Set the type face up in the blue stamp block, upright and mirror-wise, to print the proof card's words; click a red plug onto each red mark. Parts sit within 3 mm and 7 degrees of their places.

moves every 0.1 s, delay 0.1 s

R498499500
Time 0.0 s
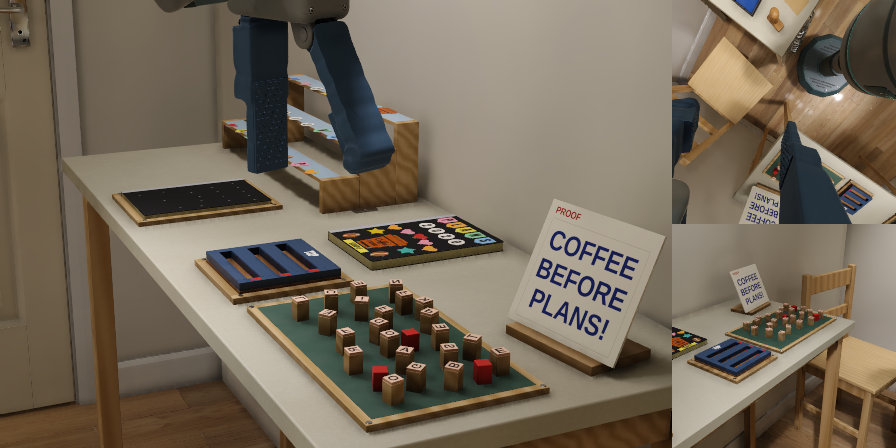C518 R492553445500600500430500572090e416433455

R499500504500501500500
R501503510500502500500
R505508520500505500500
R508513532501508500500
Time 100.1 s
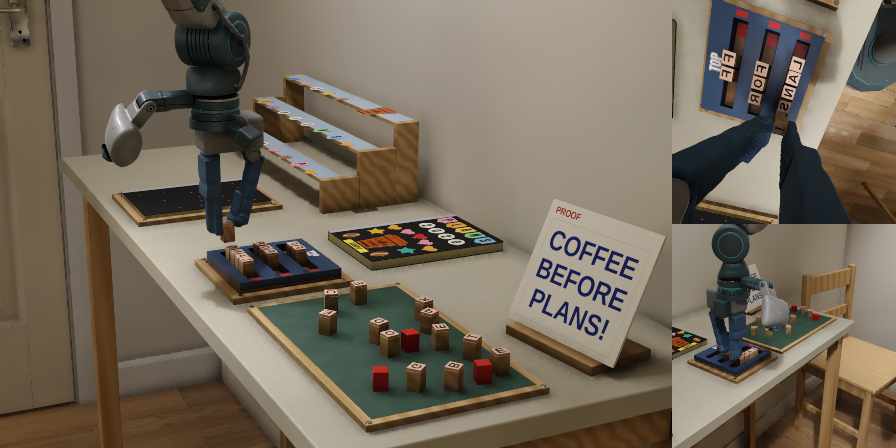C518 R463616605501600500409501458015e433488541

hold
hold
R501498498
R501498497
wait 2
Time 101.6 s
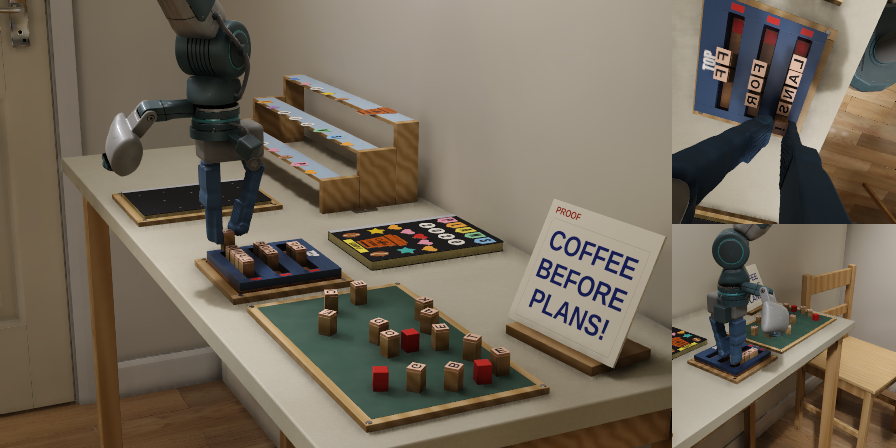C518 R463619605501600500409501458015e433490542

R500504498
R500504498
R500504499
R500504499
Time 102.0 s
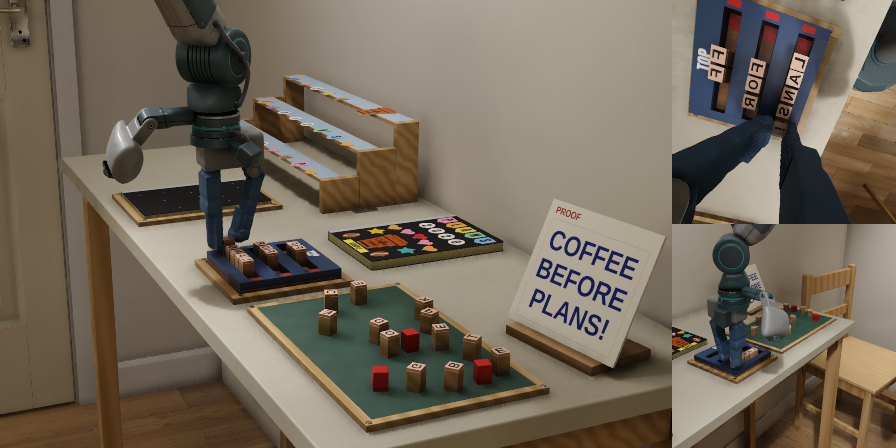C518 R463622605501600500409501458015e434492543

hold
hold
R500498498500501500510
R500498498500501500506
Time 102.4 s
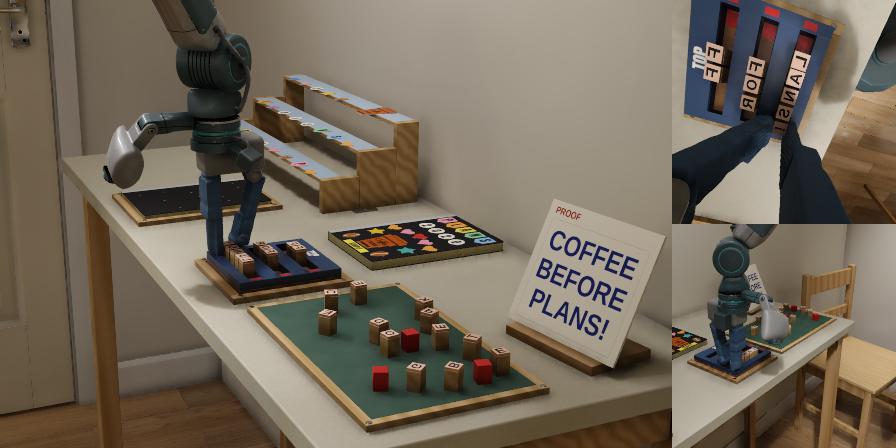C518 R463623605501600500409501458015e434492543

hold
hold
hold
R499498499
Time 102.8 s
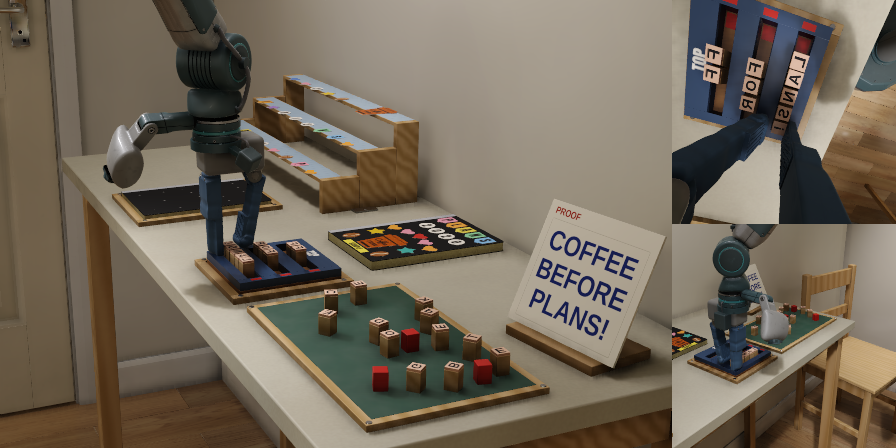C518 R463623605501600500409501458021e434492543

R499496499
R499490498
R500483498
R503482495501499500500
R508485491500498500500
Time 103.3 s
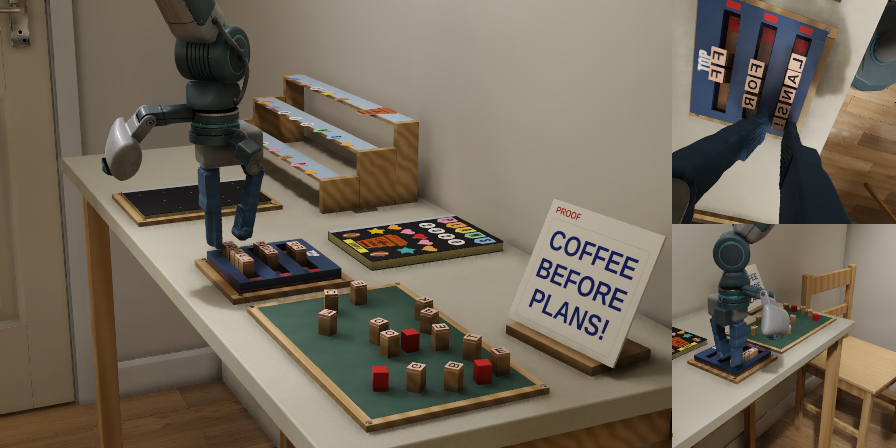C518 R463618605501600500409501458021e433488541

R518488482500496501500
R527490473500494501500
R535491465500493500500
R539494460500492500500
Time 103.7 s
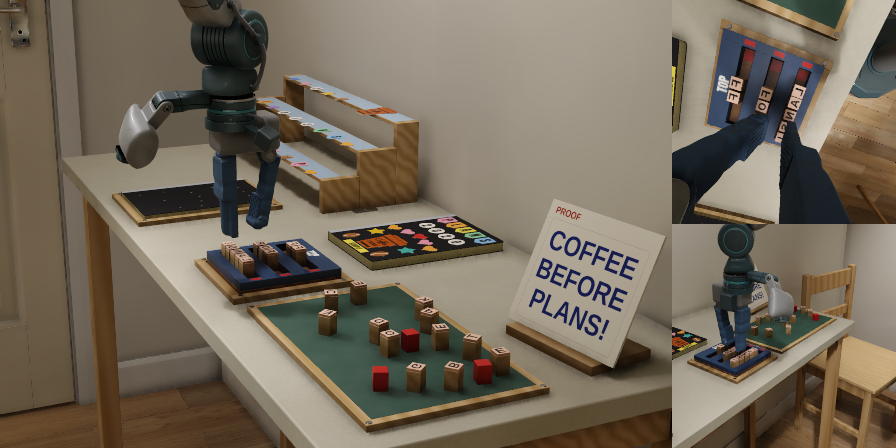C518 R472614596500600501412500452021e440483535

R542496458500491500500
R543498458500491499500
R542499459499491499500
R542498459499492500500
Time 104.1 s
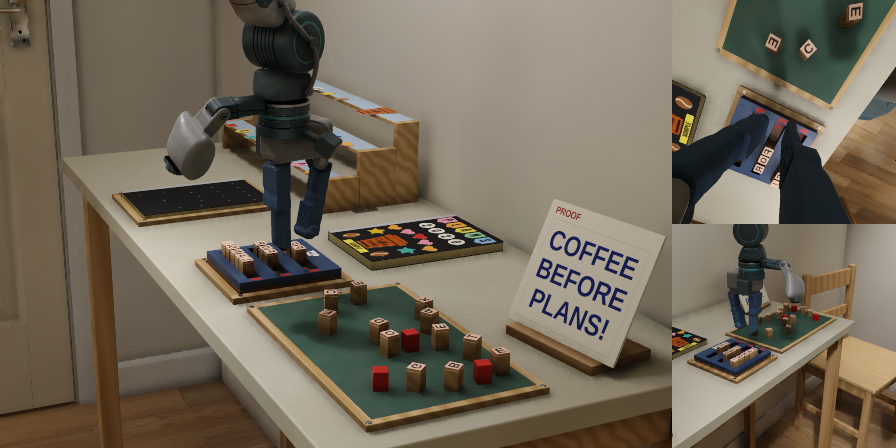C518 R491613579500600501420501440021e450481525

R542499458500492500500
R542499458500491499500
R542501458499491499500
R541503459499491499500
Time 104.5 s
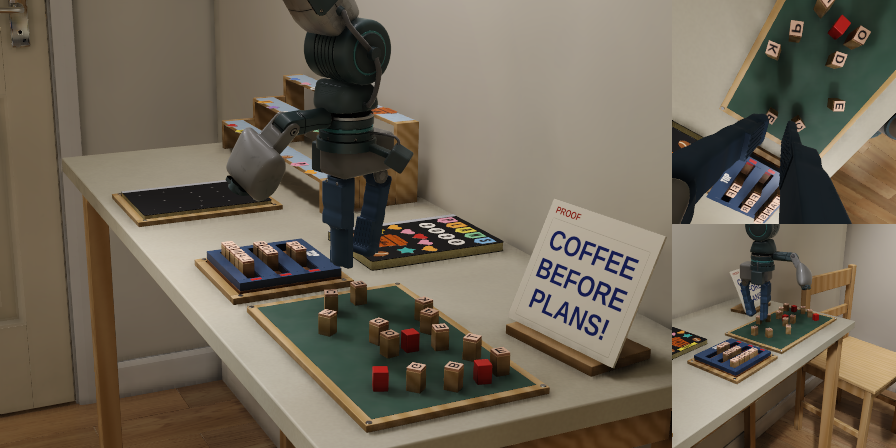C518 R510613561500600501429501430021e461482515

R538506463500492499500
R533508468500494499500
R524508476500495499500
R514507485
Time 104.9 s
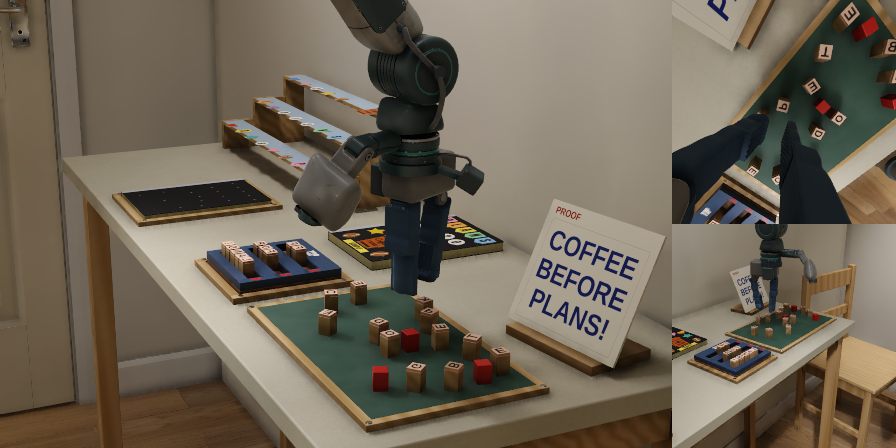C518 R527616545500600501437501422021e470486507

R506504493499499499500
R501502498
hold
R498499500500500500500
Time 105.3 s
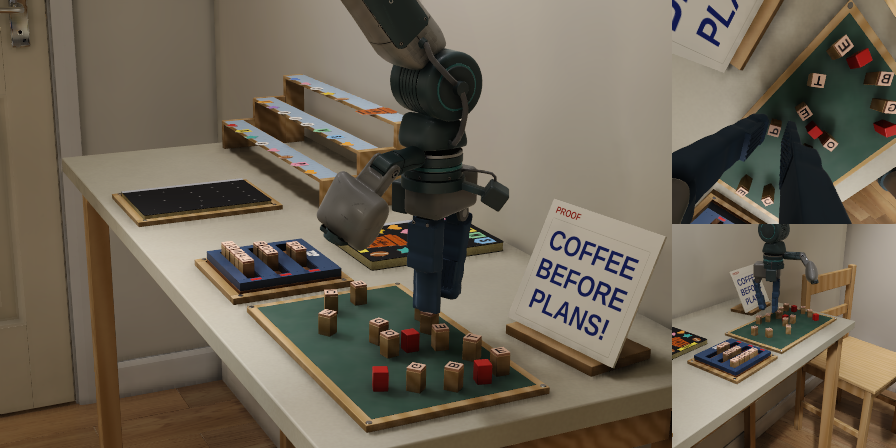C518 R530619543500600500439501421021e471488506

hold
R499499500
hold
R499502500
R498505500
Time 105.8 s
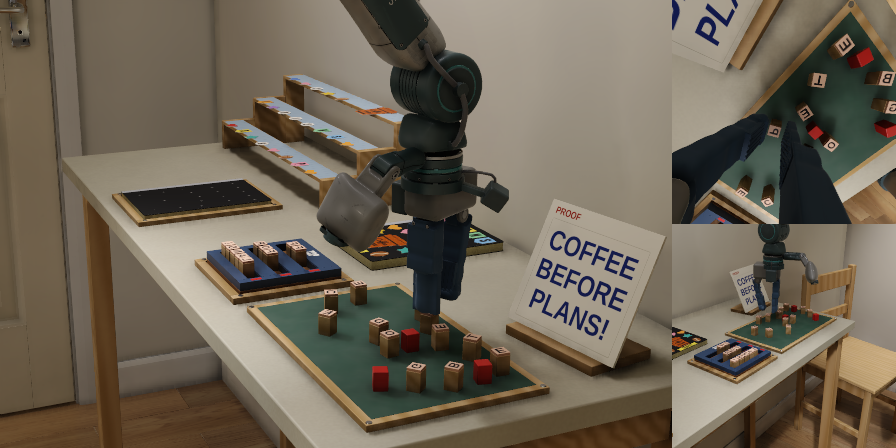C518 R529619543500600500439501421021e472488506

R498508500
R499509500
R500508501
R500505501500500500491
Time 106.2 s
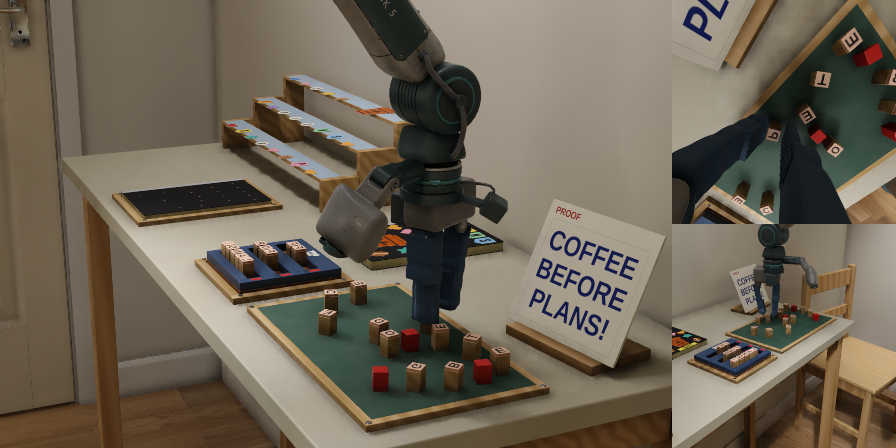C518 R529623543500600500439500421021e473492507

R500502501
hold
hold
hold
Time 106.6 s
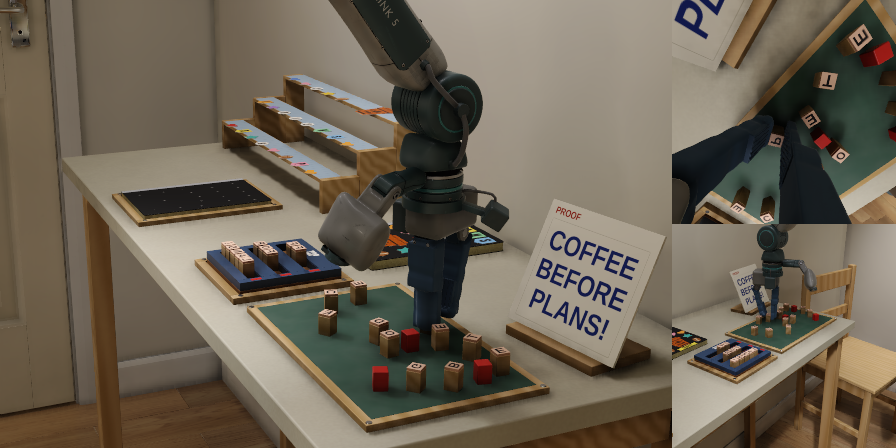C518 R530624543500600500439500421015e473492507

R499498500500500500496
R499497500
R499487500
R498474500
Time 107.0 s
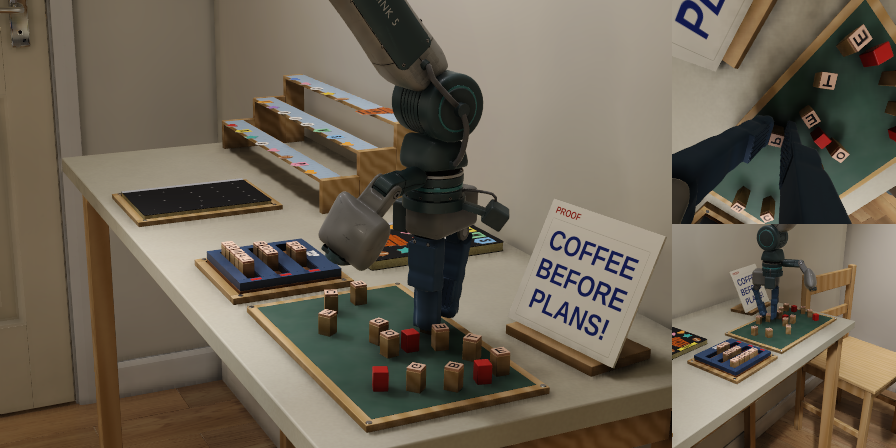C518 R530624543500600500439500421015e472491507

R497473501500496500500
R495482503500491500500
R493491507500481500500
R491496511500471500500
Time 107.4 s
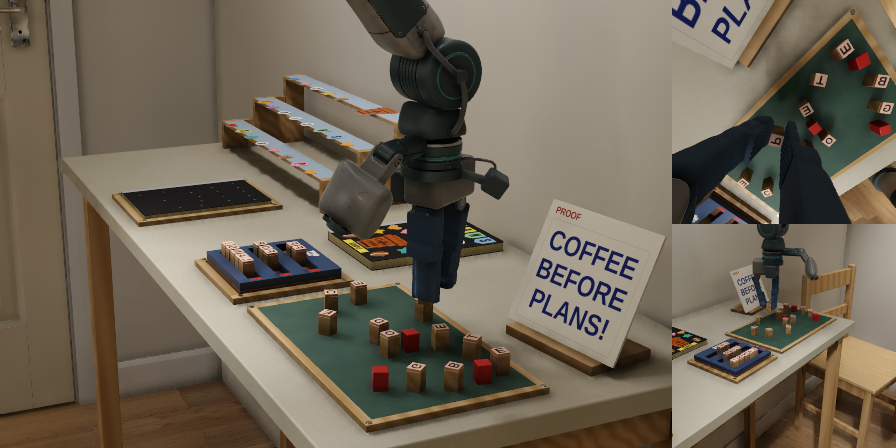C518 R529615544500600501447501415015e470485507

R488498514500463500500
R486499516500458499500
R486498516500460499500
R488499514500464500500
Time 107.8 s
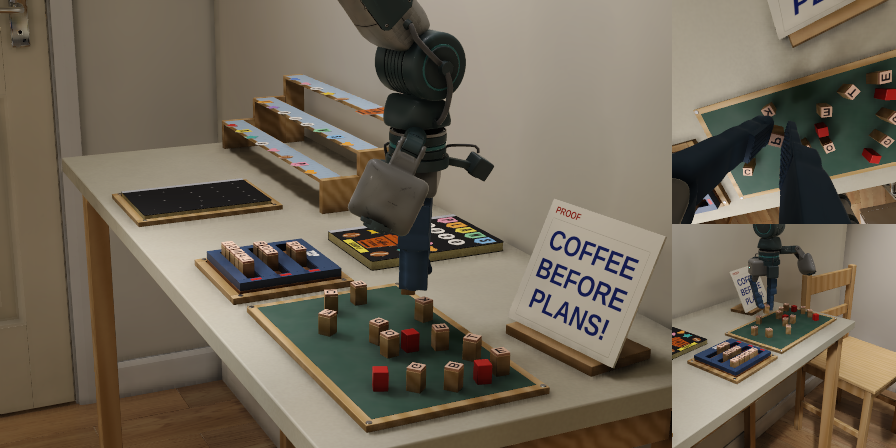C518 R524614551500600500502500400015e467485511

R491501510500473500500
R494505506501484500500
R496510502501492500500
R498514500
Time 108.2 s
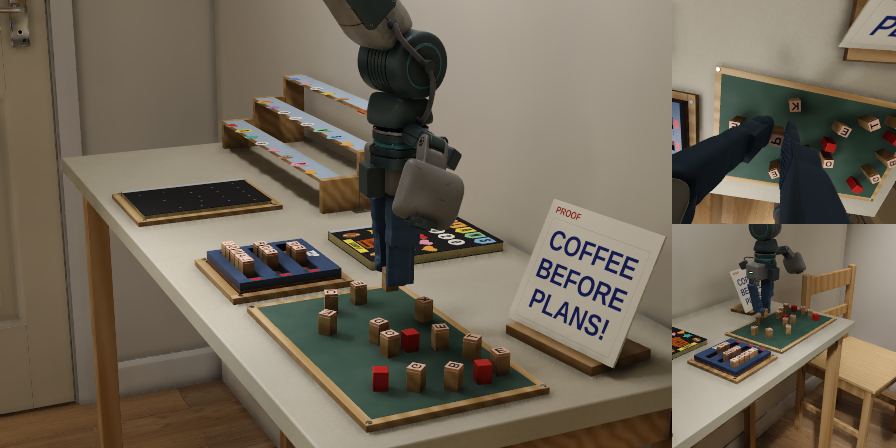C518 R521616555500600501536501407015e466486513

R499515500
R499513500
R499509500
R499506499
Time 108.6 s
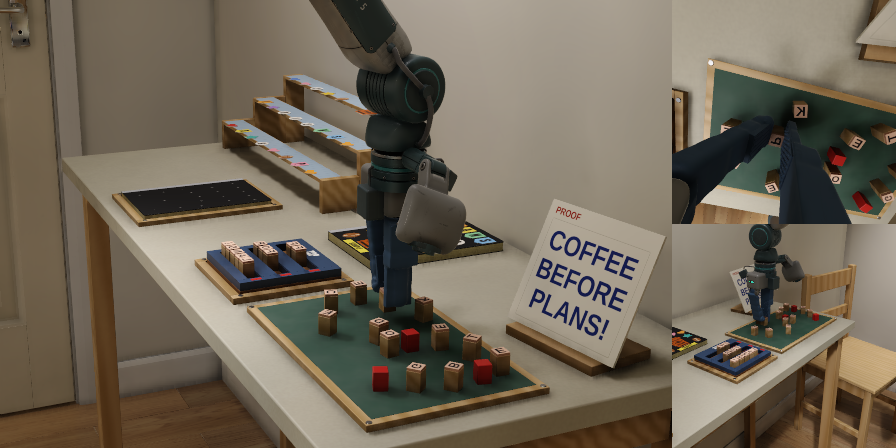C518 R520623555500600501537501407015e468491514

R499503499
hold
hold
hold
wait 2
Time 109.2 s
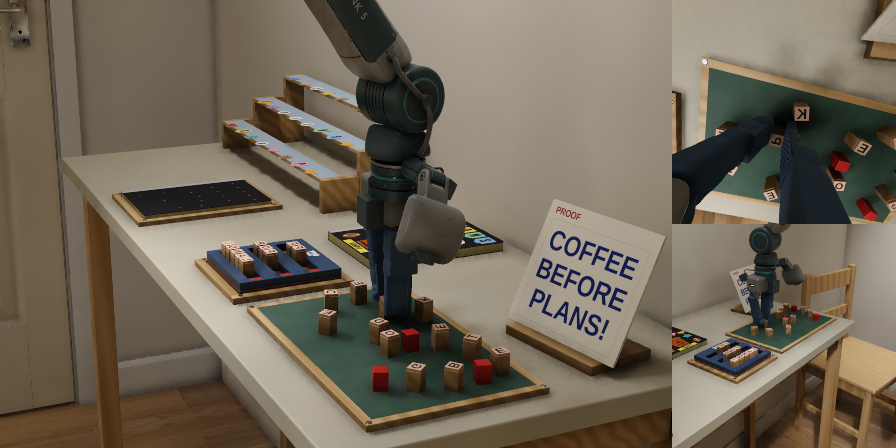C518 R520624555500600501537501407015e468491514

R498498501
hold
hold
hold
R499499500500499500510
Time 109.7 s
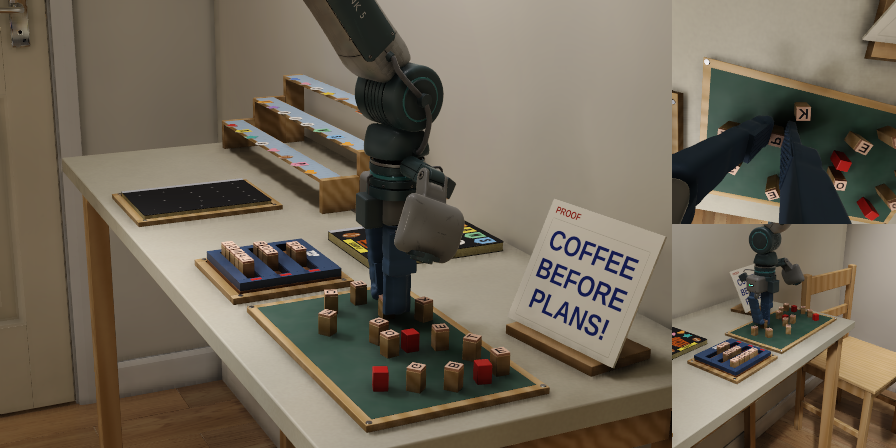C518 R520624555500600501537501407015e468491514

R499499500500499500506
hold
hold
R499498499
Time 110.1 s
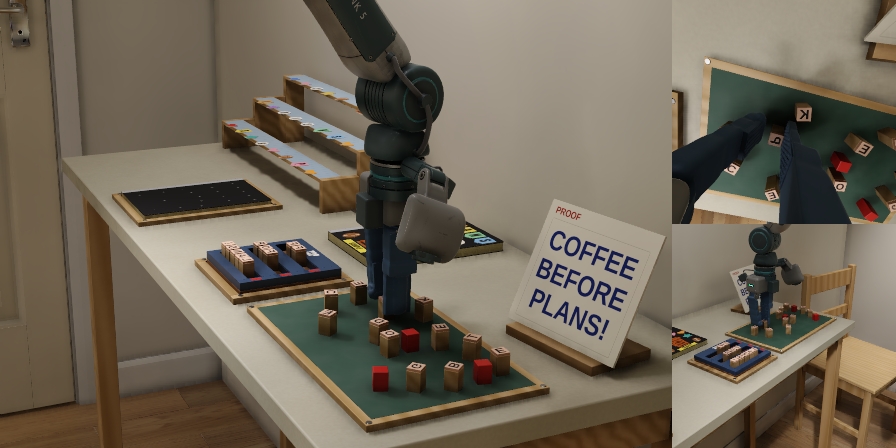C518 R520624555500600501538501408021e468491514

R499497498
R499493498
R499484499
R499479500500502500500
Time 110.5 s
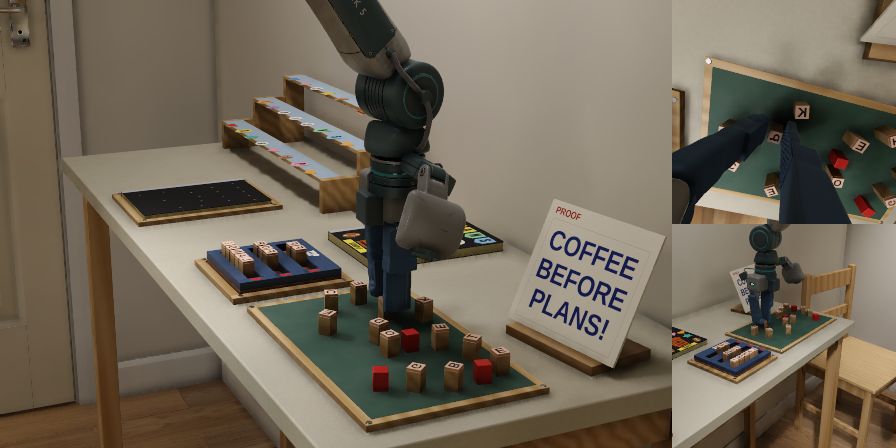C518 R520622555500600501538501408021e467490514

R499484500500507500500
R498492500499516500500
R498497501499527500500
R497498501500537500500
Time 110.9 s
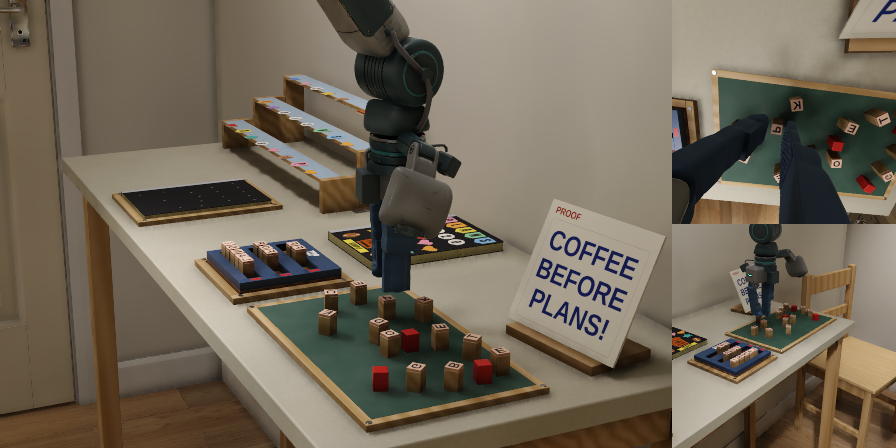C518 R520617555500600500515500401021e466486513

R496498501500545500500
R496498501500550500500
R496499502500551500500
R496499501500551500500
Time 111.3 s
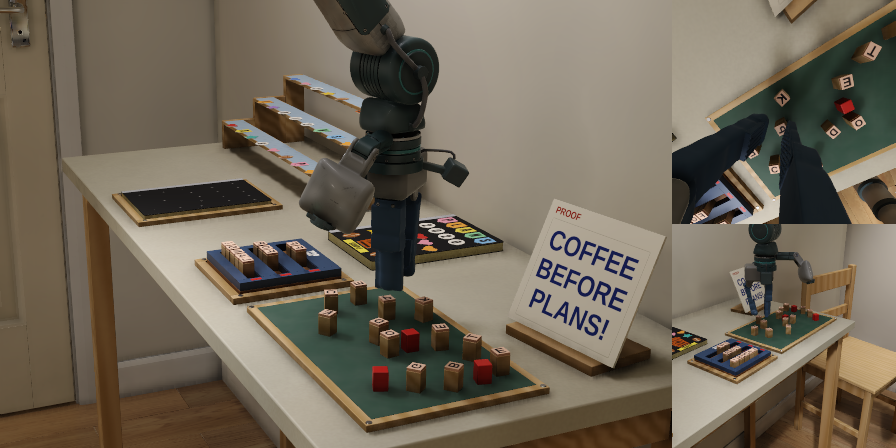C518 R519617556500600500453500412021e465486514

R496499501501552500500
R496498501501552500500
R496498502500551500500
R496499502500551500500
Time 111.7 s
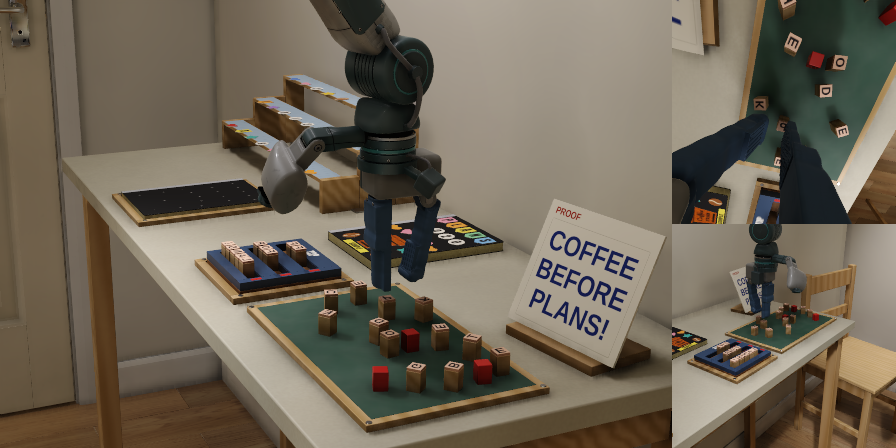C518 R517617556501600500404501471021e464485514

R496499502500551500500
R496499501501551500500
R496499501501551500500
R496499501500550500500
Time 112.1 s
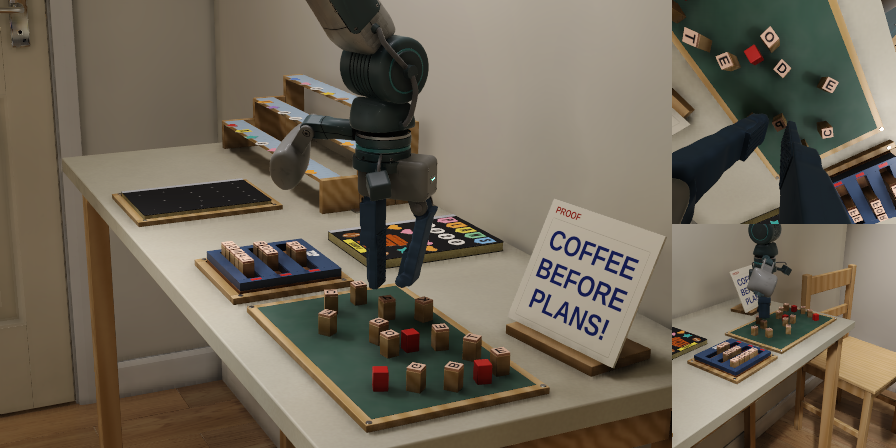C518 R516617557501600500416500555021e464485515

R497499501500545500500
R497500501501536500500
R497501500501524500500
R498502500500514500500
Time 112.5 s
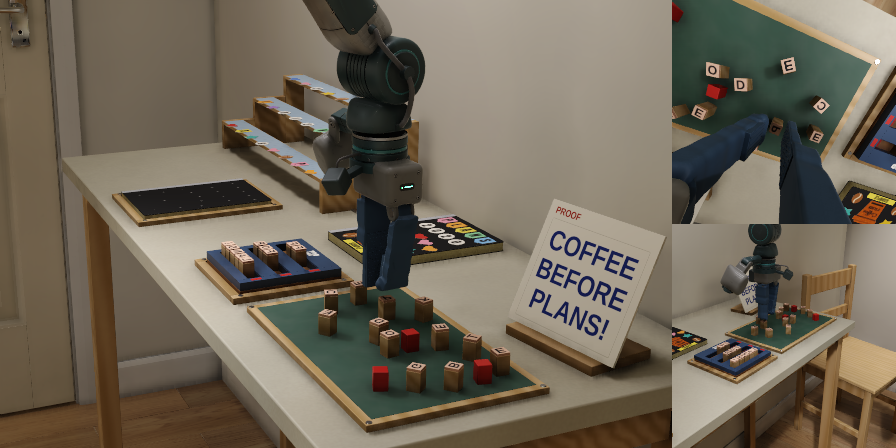C518 R515617558500600501455500589021e463485515

R499503500
hold
hold
hold
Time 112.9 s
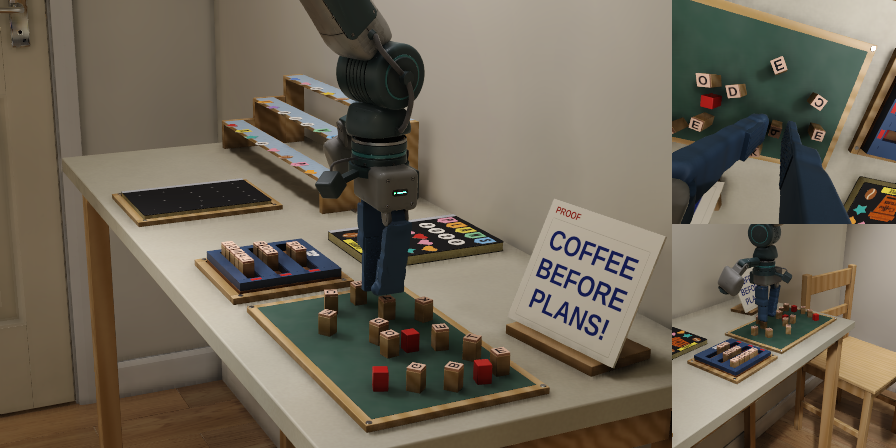C518 R515619558500600500462500593021e464486516

R498503499
R497507499
R497510499
R499509500
R500507499
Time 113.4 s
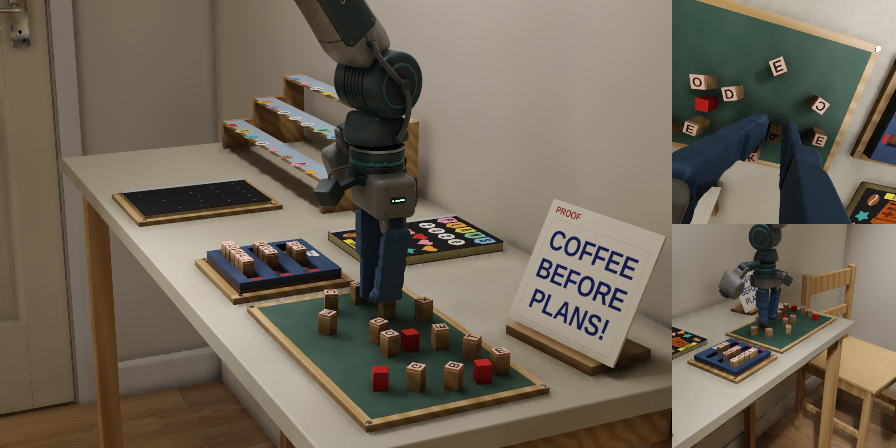C518 R514622558500600500462500593021e464488516

R500505497500500500491
hold
hold
hold
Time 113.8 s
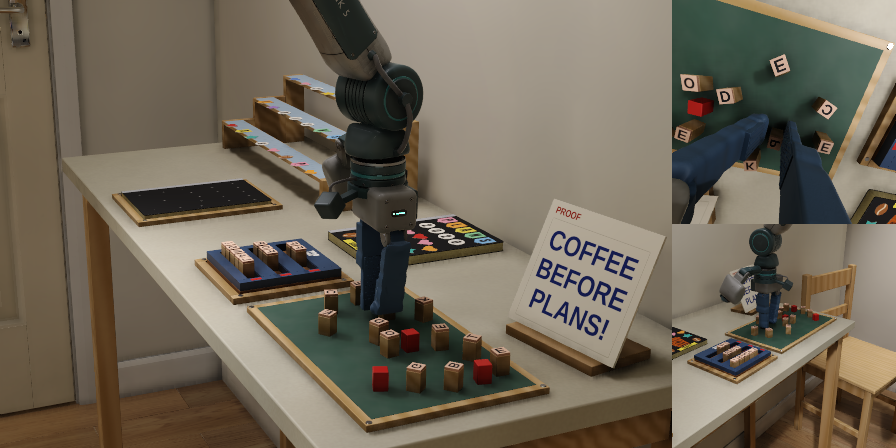C518 R515625557500600500462500593021e465490516

hold
hold
hold
hold
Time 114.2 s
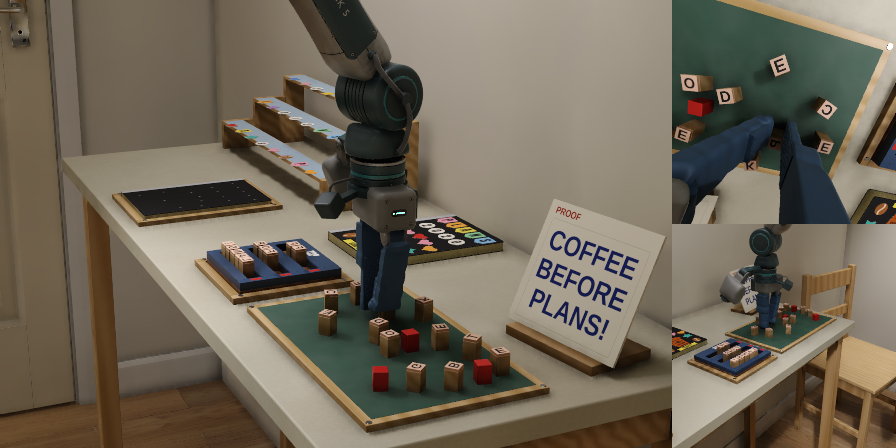C518 R515624557500600500462500593015e465490517

R499499500500500500496
R499498500
R499496499
R499484499
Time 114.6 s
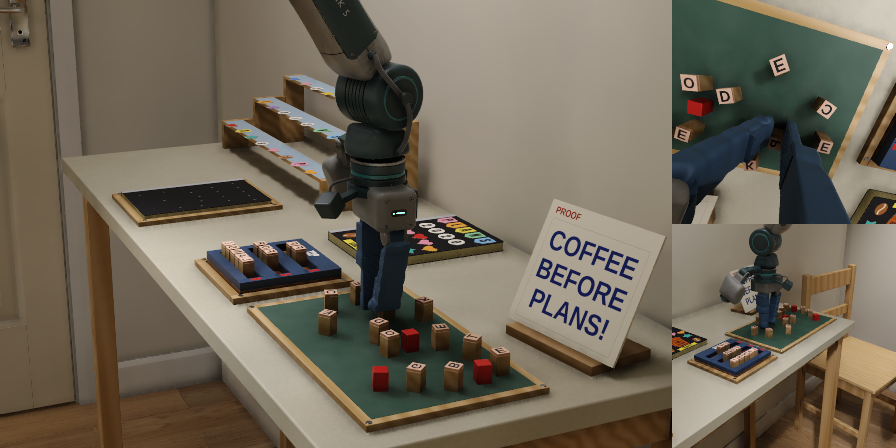C518 R515624557500600500462500593015e465490517

R499473500
R495474502500496500500
R490483505500490500500
R483489509500481500500
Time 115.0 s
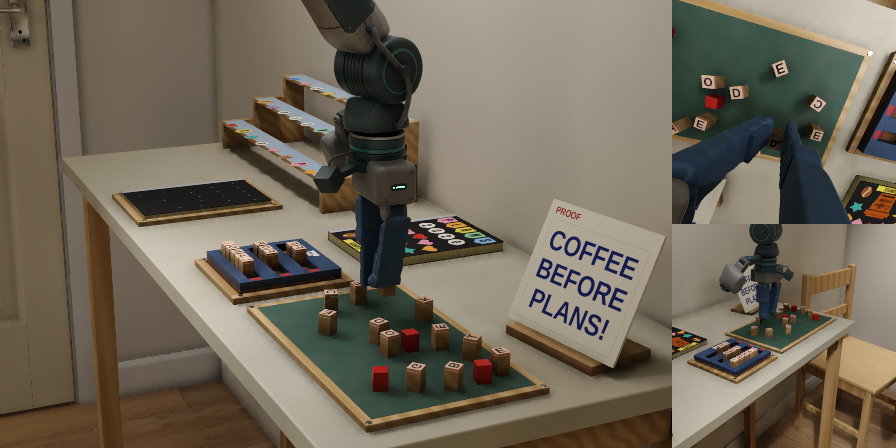C518 R513615558500600500458500591015e462482515

R475490514500472500500
R468493518500464500500
R464495520500460500500
R463498520500459500500
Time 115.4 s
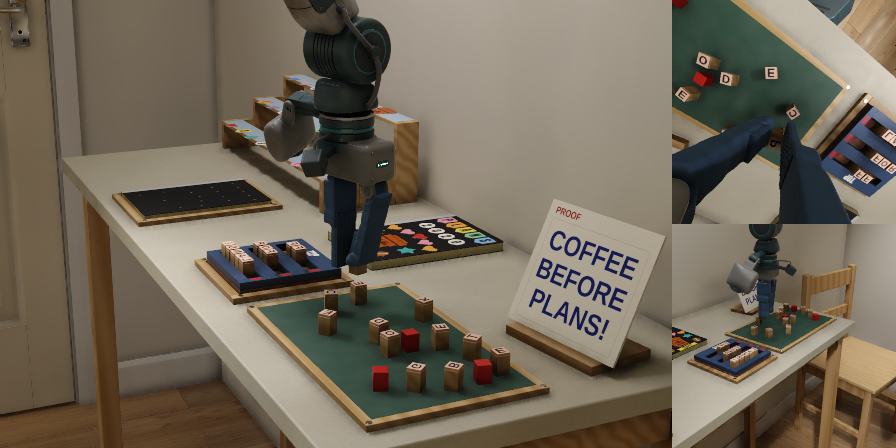C518 R504612563501600501427500568015e456479518

R464499520500458500500
R464499520500458501500
R464499520500459501500
R467502518500462500500
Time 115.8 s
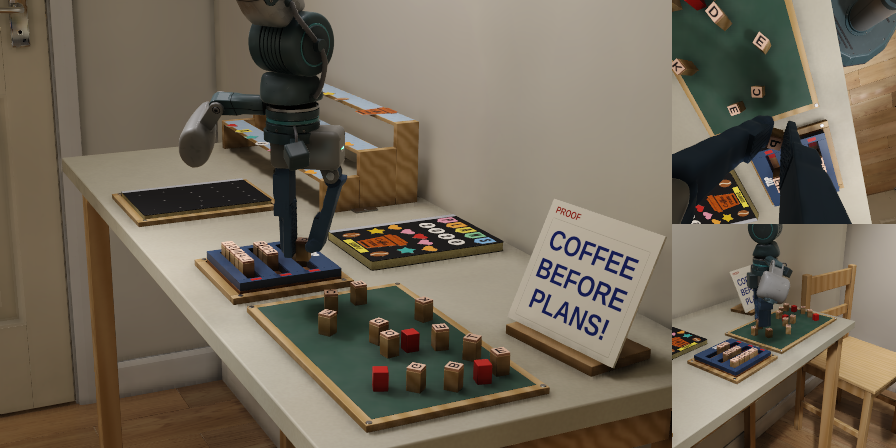C518 R488612572501600501401501511015e448476524

R472505515500468500500
R480507510500478501500
R488507506500486501500
R495504502
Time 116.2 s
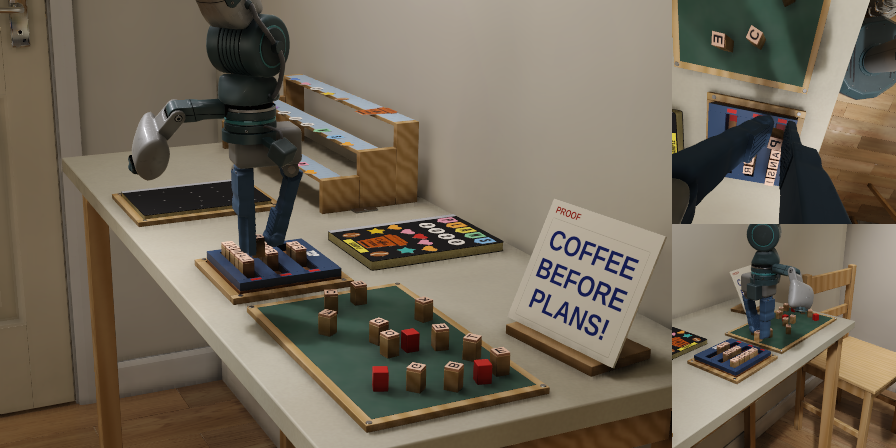C518 R476615579501600500407501464015e442477529

R499501499
hold
R500499499
hold
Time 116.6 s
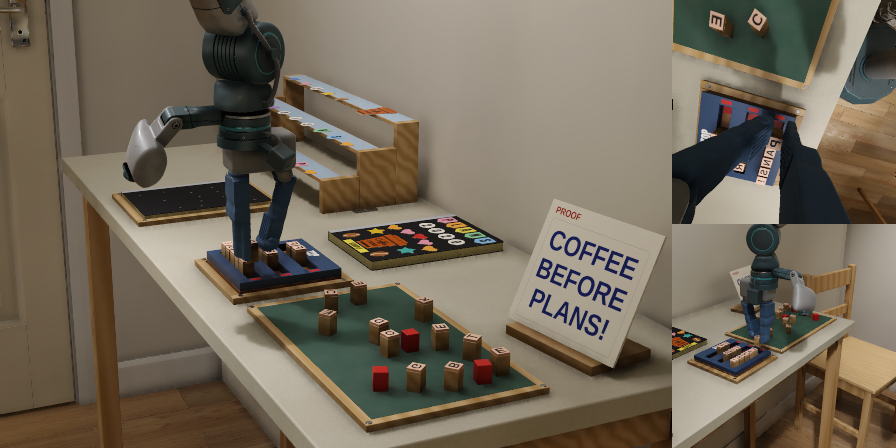C518 R475616580500600500409500459015e442478530

hold
hold
hold
R500499498
R500499498500499500500
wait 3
